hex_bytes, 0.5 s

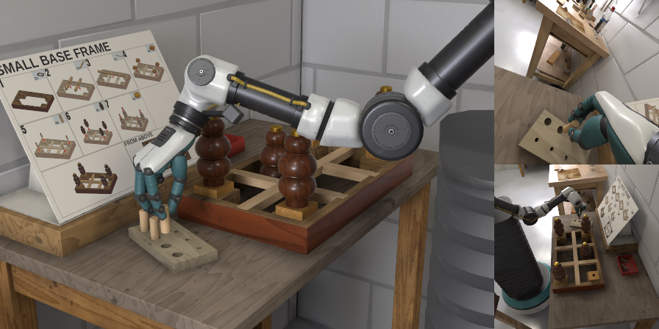R -144 479 1115, 0 100 0, -81 0 -58, 7, tips 14 34 124, 25 55 126, 6 57 125, -10 41 57, -22 41 52. Base. Camera 566, 0 34 94, 100 1 0

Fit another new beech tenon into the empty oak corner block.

8007AB5617FE7F7839FFF8008008008008008008008008007FB8077F3800800800800800800
